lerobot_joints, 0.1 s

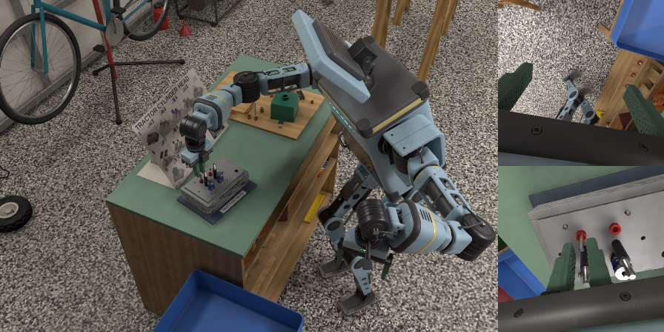R joints 112 14 -82 53 84 -94 101, 646 -133 134, 0 0 -100, -88 -47 0, 15. L joints 96 87 -46 107 97 -114 65, 374 511 258, 0 0 -100, 70 -72 0, 110. Torso joints 426. Base. Camera 897 1117 1399, -24 -67 -70, -93 37 -4
{"right_j1.pos": 112.3, "right_j2.pos": 13.9, "right_j3.pos": -81.9, "right_j4.pos": 53.2, "right_j5.pos": 83.6, "right_j6.pos": -94.5, "right_j7.pos": 100.9, "right_grip.pos": 14, "left_j1.pos": 95.7, "left_j2.pos": 86.6, "left_j3.pos": -45.9, "left_j4.pos": 106.5, "left_j5.pos": 96.5, "left_j6.pos": -114.5, "left_j7.pos": 65.2, "left_grip.pos": 100, "t1.pos": 425.7, "forward.pos": 0.0, "left.pos": 0.0, "turn_left.pos": 0.0}

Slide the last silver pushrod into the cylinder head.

{"right_j1.pos": 113.7, "right_j2.pos": 15.3, "right_j3.pos": -81.7, "right_j4.pos": 55.4, "right_j5.pos": 84.7, "right_j6.pos": -96.0, "right_j7.pos": 101.7, "right_grip.pos": 17, "left_j1.pos": 95.6, "left_j2.pos": 86.6, "left_j3.pos": -46.0, "left_j4.pos": 106.6, "left_j5.pos": 96.5, "left_j6.pos": -114.4, "left_j7.pos": 65.3, "left_grip.pos": 100, "t1.pos": 426.3, "forward.pos": -0.1, "left.pos": 0.0, "turn_left.pos": 0.0}
